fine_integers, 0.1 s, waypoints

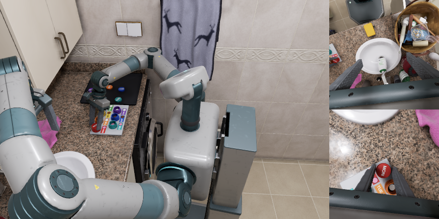R 570 -217 926, 16 30 -94, 89 -46 0, 48. L 476 217 1300, 0 0 -100, 0 100 0, 128. Base. Camera -9 654 1918, 17 -72 -67, -98 -22 -1
56964,-21696,92642,-24985,-15253,-4404,4768,47644,21691,130006,19,-31387,-8,12800,0,0,0

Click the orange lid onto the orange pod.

56859,-21835,93239,-24970,-15251,-4493,4768,47544,21647,130054,15,-31402,-4,12800,37,11,-1
